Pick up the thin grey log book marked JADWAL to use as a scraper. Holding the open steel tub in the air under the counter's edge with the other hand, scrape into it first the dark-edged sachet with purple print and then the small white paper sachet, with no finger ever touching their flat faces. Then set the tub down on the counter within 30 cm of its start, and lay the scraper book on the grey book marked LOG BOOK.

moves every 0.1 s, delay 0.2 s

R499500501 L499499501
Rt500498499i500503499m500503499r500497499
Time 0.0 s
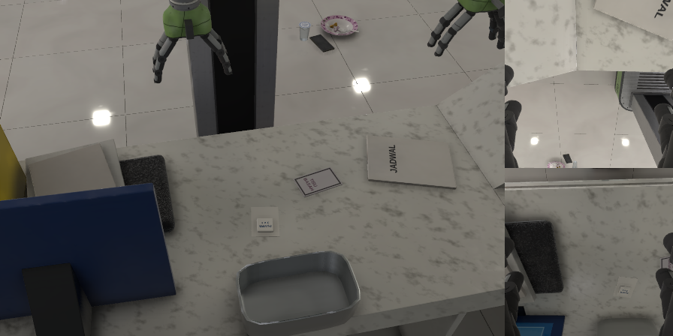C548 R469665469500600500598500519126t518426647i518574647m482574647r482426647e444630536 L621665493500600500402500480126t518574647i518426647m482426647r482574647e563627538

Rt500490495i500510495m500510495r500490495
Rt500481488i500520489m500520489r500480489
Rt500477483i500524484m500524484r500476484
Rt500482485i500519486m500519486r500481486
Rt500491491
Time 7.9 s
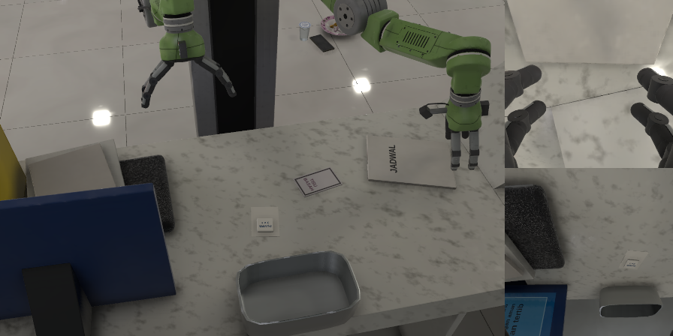C548 R466681462507594466598500520126t518407633i518593634m482593634r482407634e443670541 L623713455523597497513500599083t518550646i518450647m482450647r482550647e565661520

L492516503
L480509505
L469503507
L462501508
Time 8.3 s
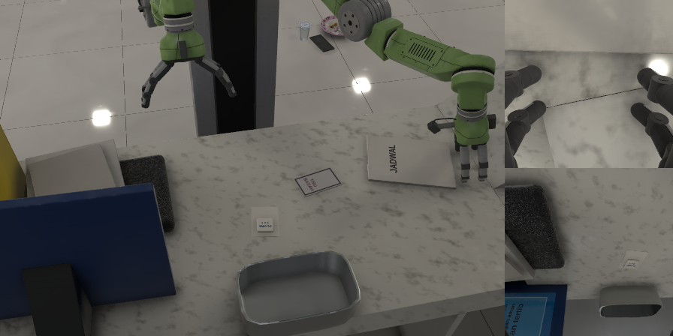C548 R467681462507594466598500520126t518407633i518593634m482593634r482407634e443670541 L628722455527596497513500599083t518550646i518450647m482450647r482550647e566665520

L465495508
L474488506
L487480503
L496478501
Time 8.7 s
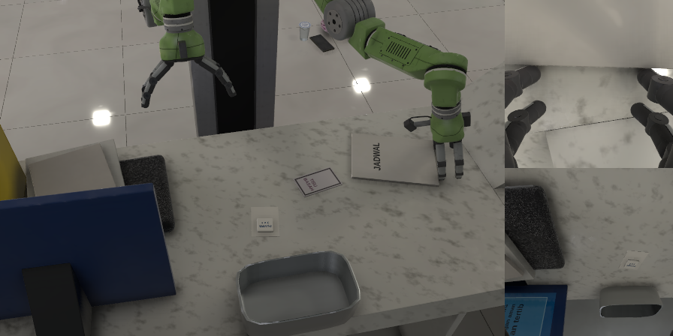C548 R466681462507594466598500520126t518407633i518593634m482593634r482407634e443670541 L615721458527596496513501599084t518550646i518450647m482450647r482550647e559668526

L500484500
L500493500
L500498501
hold
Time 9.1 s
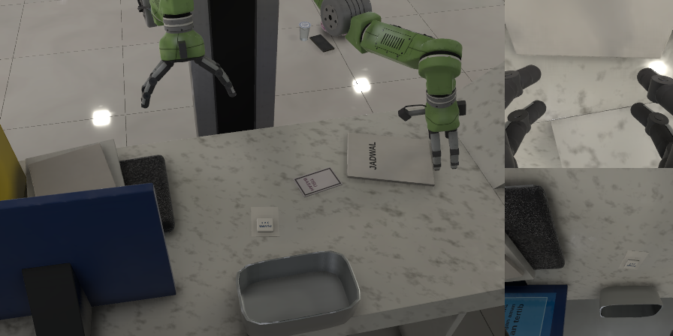C548 R466681462507594466598500520126t518407633i518593634m482593634r482407634e443670541 L612714458527596496513500599084t518550646i518450647m482450647r482550647e557666527

L499499501t500496500i500502500m500502500r500498500
L495498497501504500500t500490500i500508500m500508500r500492500
L491496492501509500500t500487500i500512500m500512500r500488500
L486494488502513501500t500491500i500512500m500512500r500488500
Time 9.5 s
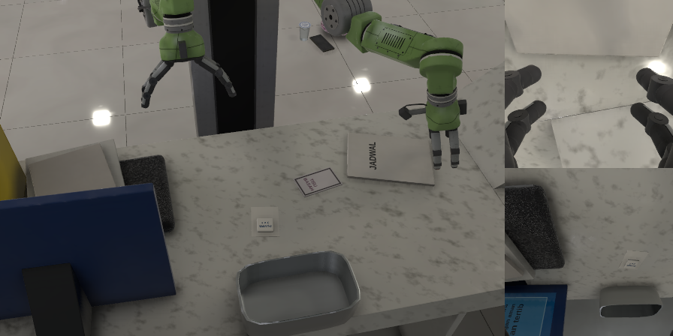C548 R466681462507594466598500520126t518407633i518593634m482593634r482407634e443670541 L612714458527596496514500599080t518548646i518451647m482451647r482549647e557666527

L483493486503516501500t500492500i500512500m500512500r500488500
L480493484503518501500t500496500i500505500m500505500r500495500
L480493483503519501500t500496500i500505500m500505500r500495500
L480492483503519501500t500500501i500501500m500501500r500499500
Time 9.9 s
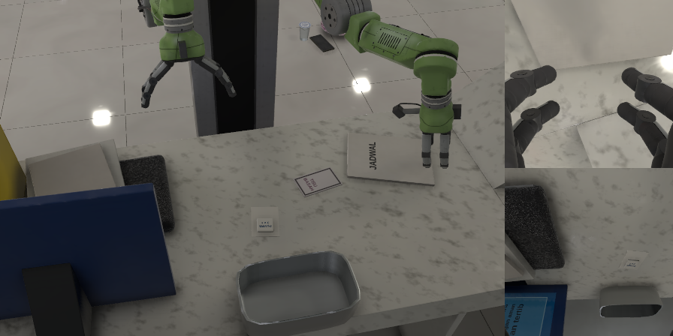C548 R466681462507594466598500520126t518407633i518593634m482593634r482407634e443670541 L606712453525597495533497594053t518535646i518465647m482465647r482535647e557664525

L481492484503519500500t500492498i500513497m500514497r500486497
L481492484503519500500t500499500i500502500m500502500r500498500
L480493484504519500500t500492498i500510498m500510498r500490498
L480492483503518500500t500501501i500497501m500496501r500504501
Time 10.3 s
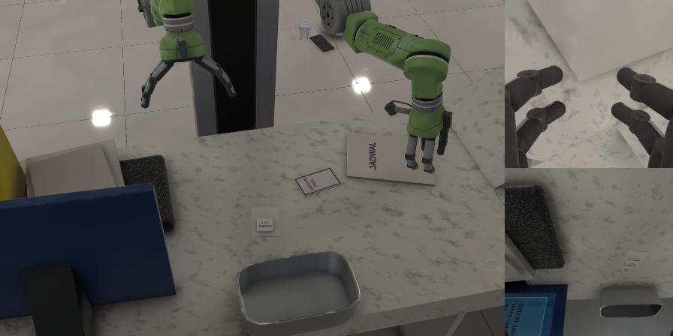C548 R466681462507594466598500520126t518407633i518593634m482593634r482407634e443670541 L598709446523597493557493582041t518530646i518472645m482473646r482527646e555662521

L480493483503518499500
L481492484503518499500
L481492484503519499500
L481492484503519499500
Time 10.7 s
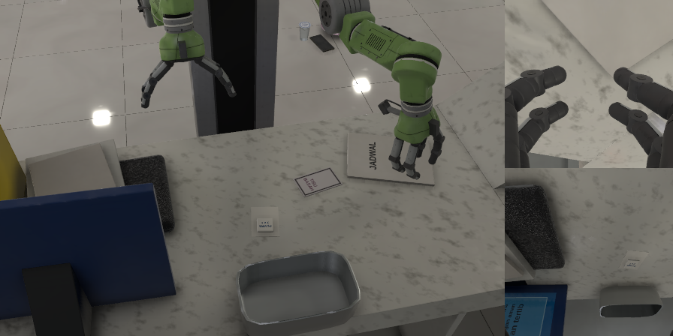C548 R466681462507594466598500520126t518407633i518593634m482593634r482407634e443670541 L590706438522597492576488564042t518529646i518472646m482472646r482529646e554659517

L480493484503518499500
L480493484503518498500
L481492484502518498500
L481492484502519498500
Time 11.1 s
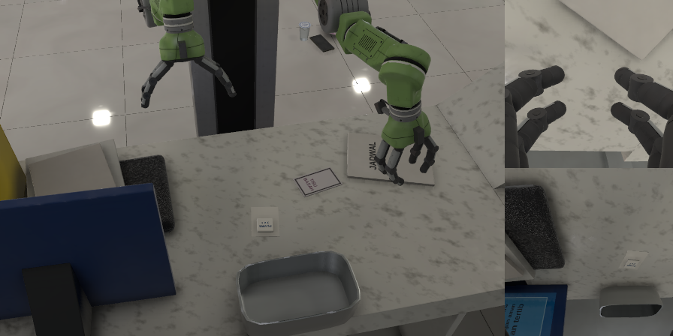C548 R466681462507594466598500520126t518407633i518593634m482593634r482407634e443670541 L582703431521597491590484542043t518530647i518471646m482470646r482530646e552655512

L480493483502519498500
L480494484502518498500
L481495484502518498500
L481496484502519497500
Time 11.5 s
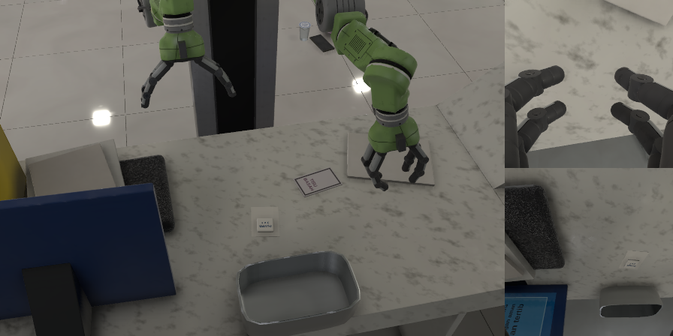C548 R466681462507594466598500520126t518407633i518593634m482593634r482407634e443670541 L574701424522597489597480516043t518530647i518471646m482470646r482530646e549652507

L481498484501519497500
L480499484501518497500
L480500484501518497500
L480499484501519497500
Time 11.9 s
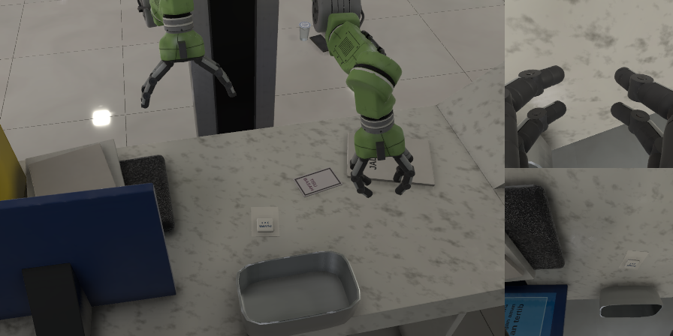C548 R466681462507594466598500520126t518407633i518593634m482593634r482407634e443670541 L566700417522596486597476489043t518530647i518471646m482470646r482530646e547650503

L481500484500519497500
L481501484500519497500
L481501484500518497500
L481500484500518497500
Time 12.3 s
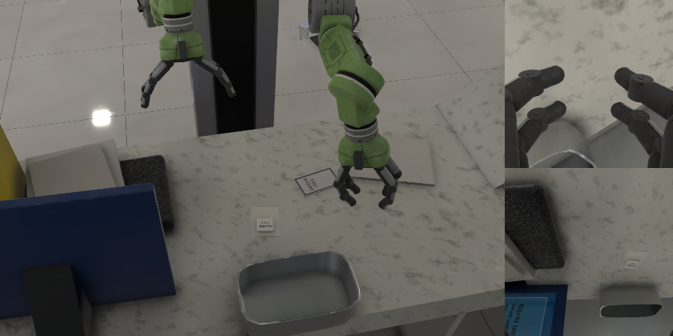C548 R466681462507594466598500520126t518407633i518593634m482593634r482407634e443670541 L558700410522596481589473464043t518530647i518471646m482470646r482530646e543648499

L481501485499518497500
Re500501499 L481500485499519497500e493494494
L481500484499519497500
L481500484499518497500
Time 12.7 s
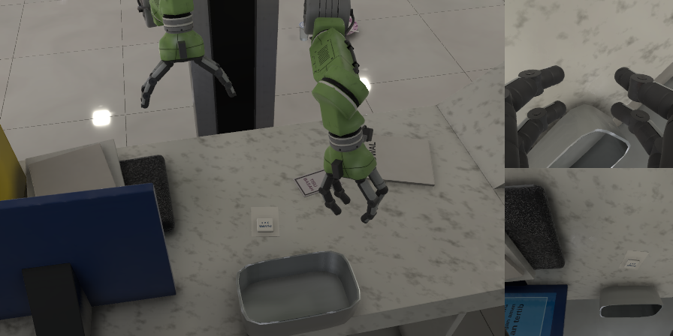C548 R466681462507594466598500520126t518407633i518593634m482593634r482407634e443670541 L550701403521595476576469443043t518530647i518471646m482470646r482530646e540647495

L481501484498519497500
L481501484498519497500
L481501485498519497500
L481500485498518497500
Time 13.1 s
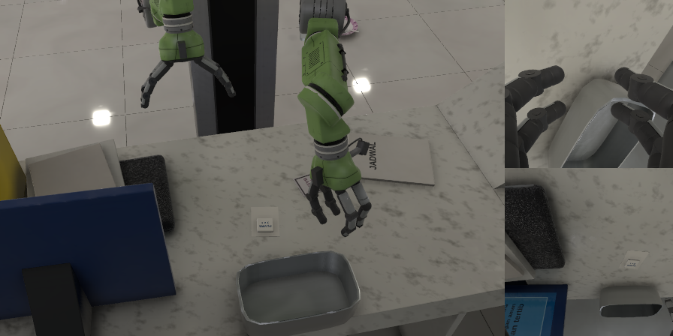C548 R466681462507594466598500520126t518407633i518593634m482593634r482407634e443670541 L543701396518594470556465425043t518530647i518471646m482470646r482530646e538645492

L482500485497518497500
L482500484497518497500
L482501485498518498500e496502492
L485500488498515498500e497503493
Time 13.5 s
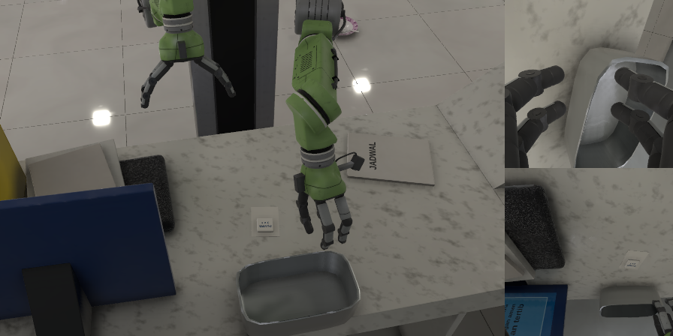C548 R466681462507594466598500520126t518407633i518593634m482593634r482407634e443670541 L535702389514592463534461414043t518530647i518471646m482470646r482530646e535643489

L490500492498511499500
L495498495498506500500
hold
hold
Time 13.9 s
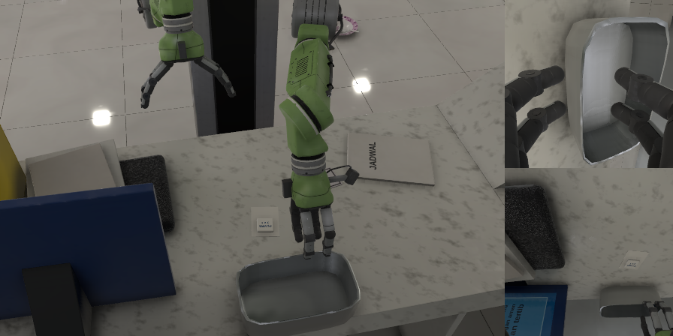C548 R466681462507594466598500520126t518407633i518593634m482593634r482407634e443670541 L529702384508591459516458411043t518530647i518471646m482470646r482530646e533644486

hold
hold
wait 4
L502510500500502500500t500495500i500504500m500505500r500495500
L502520498500503500500
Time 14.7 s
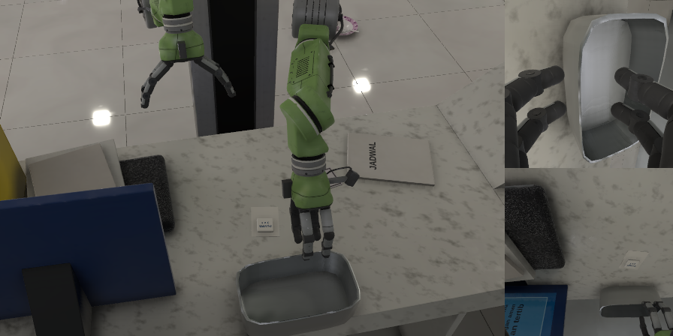C548 R466681462507594466598500520126t518407633i518593634m482593634r482407634e443670541 L529702383508591458515458411043t518530647i518470646m482470646r482530646e534644486

L502525497500503500500t500495500i500504500
L501523497t500495500i500504500m500505500r500495500
L500523499t500495500i500504500
L500519500t500495500i500504500m500504500r500496500
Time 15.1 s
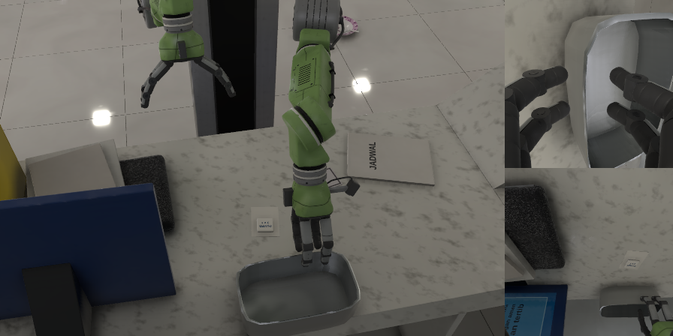C548 R466681462507594466598500520126t518407633i518593634m482593634r482407634e443670541 L529708382507591459512458410035t518525647i518474646m482475646r482526646e534645485

L500511501t500495500i500504500m500504500r500496500
Lt500495500i500504500m500504500r500496500
Lt500495500i500504500m500504500r500496500
Lt500495500i500504500m500504500r500496500
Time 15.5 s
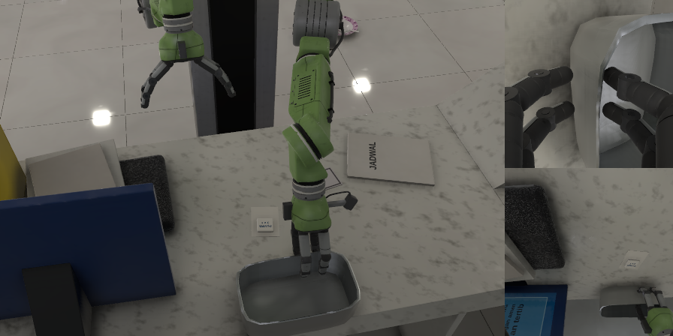C548 R466681462507594466598500520126t518407633i518593634m482593634r482407634e443670541 L529716382506591458512458410024t518519647i518479646m482479646r482521646e534647484

Lt500495500i500504500m500504500r500496500
Lt500495500i500504500m500504500r500496500
Lt500495500i500504500m500504500r500496500
Lt500495500i500504500m500504500r500496500
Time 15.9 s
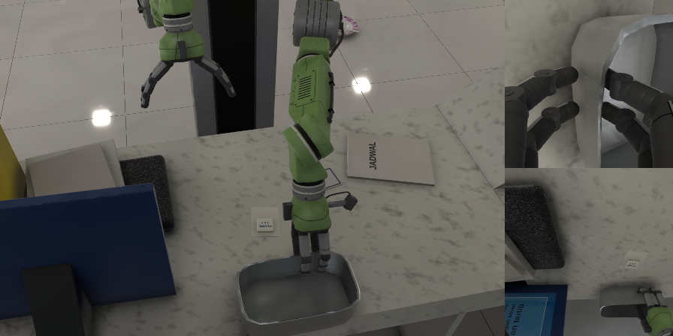C548 R466681462507594466598500520126t518407633i518593634m482593634r482407634e443670541 L529716382506591458512458410013t518512647i518483646m482484646r482516646e534647484

Lt500495500i500499500m500505500r500495500
Lt500498500m500501500r500495500
Lt500501500r500495500
L500498501m500500499r500495500
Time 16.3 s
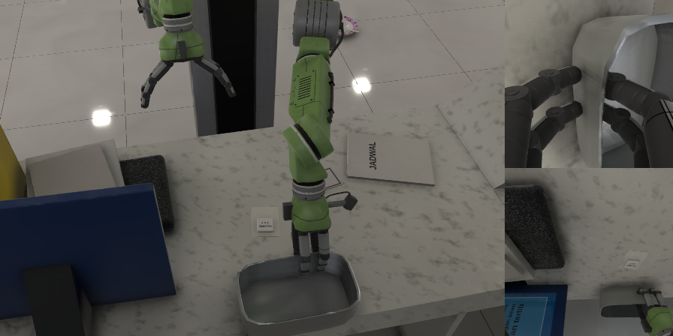C548 R466681462507594466598500520126t518407633i518593634m482593634r482407634e443670541 L529716382506591458512458410005t518507647i518486647m482487647r482512646e534647484

L500491503t500498499m500502499r500498500
L500483504t500488494i500515494m500516493r500487493
L500479505t500479489i500527486m500528485r500475484
L500480504t500479488i500528485m500530483r500473482
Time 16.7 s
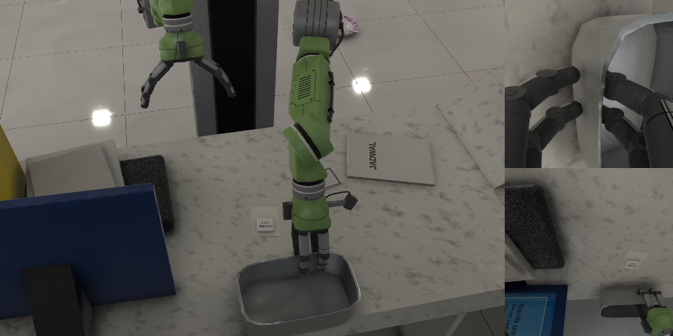C548 R466681462507594466598500520126t518407633i518593634m482593634r482407634e443670541 L529715382506591458512458410007t518508647i518484646m482487647r482507647e534647484

L500486502t500477486i500531482m500533480r500469478
L500492502t501475483i500535479m500536476r500465474
L500496502t501472481i500538475m500539472r500462470
Lt501470478i500541471m500542467r500459465
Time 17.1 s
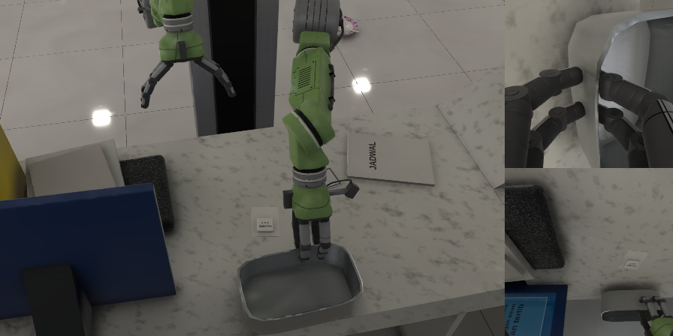C548 R466681462507594466598500520126t518407633i518593634m482593634r482407634e443670541 L529709383507591459512458410000t518504646i518488645m482491645r482505646e534646486

L500497503
L498497515r500460466
L497498529
L495498544
